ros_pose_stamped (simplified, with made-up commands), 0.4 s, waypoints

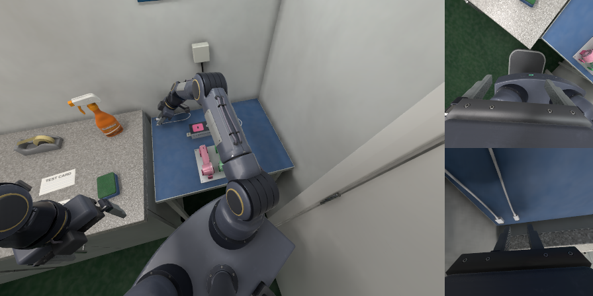R 696 -245 45, 38 54 -75, -82 57 0, 33. L 252 124 308, 0 0 -100, 2 -100 0, 110. Base. Head -45 58. Camera 22 -49 737, 38 -38 -85, -71 -71 0
right_pose: {position: {x: 0.6965, y: -0.2451, z: 0.0455}, orientation: {x: -0.431, y: 0.831, z: 0.164, w: 0.312}}
right_gripper: {position: 0.0331}
left_pose: {position: {x: 0.2520, y: 0.1245, z: 0.3083}, orientation: {x: -1.000, y: -0.009, z: 0.001, w: 0.001}}
left_gripper: {position: 0.1100}
base: {forward: 0.0000, left: 0.0000, turn_left: 0.000}
head: {pan: -0.785, tilt: 1.008}

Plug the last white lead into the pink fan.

right_pose: {position: {x: 0.7028, y: -0.2388, z: 0.0148}, orientation: {x: -0.448, y: 0.811, z: 0.181, w: 0.329}}
left_pose: {position: {x: 0.2520, y: 0.1244, z: 0.3084}, orientation: {x: -1.000, y: -0.009, z: 0.001, w: 0.002}}
base: {forward: 0.0001, left: 0.0000, turn_left: 0.000}
head: {pan: -0.783, tilt: 1.006}
